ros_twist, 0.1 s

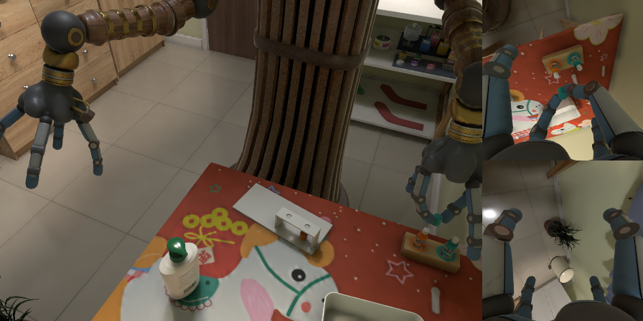R 707 -299 199, 50 -5 -87, 54 -76 35, 195, tips 0 -110 179, 110 0 179, 0 109 179, -110 0 179. L 383 499 145, 28 11 -95, -56 83 -6, 13, tips 0 16 178, 116 0 177, 0 -16 178, -116 0 177. Base. Camera 1004 375 762, -63 -36 -69, -50 87 0

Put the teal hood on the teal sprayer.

right_twist: {linear: {x: 0.002, y: 0.004, z: 0.000}, angular: {x: 0.00, y: 0.00, z: 0.00}}
right_gripper: {position: 0.195}
right_thumb: {thumb_x: 0.000, thumb_y: 0.000, thumb_z: 0.000}
right_index: {index_x: 0.000, index_y: 0.000, index_z: 0.000}
right_middle: {middle_x: 0.000, middle_y: 0.000, middle_z: 0.000}
right_ring: {ring_x: 0.000, ring_y: 0.000, ring_z: 0.000}
left_twist: {linear: {x: -0.036, y: 0.134, z: 0.012}, angular: {x: -0.11, y: 0.32, z: 0.44}}
left_gripper: {position: 0.000}
left_thumb: {thumb_x: 0.000, thumb_y: -0.009, thumb_z: -0.009}
left_index: {index_x: 0.000, index_y: 0.000, index_z: 0.000}
left_middle: {middle_x: 0.000, middle_y: -0.013, middle_z: 0.016}
left_ring: {ring_x: 0.000, ring_y: 0.000, ring_z: 0.000}
cmd_vel: {linear: {x: 0.000, y: 0.000}, angular: {z: 0.00}}
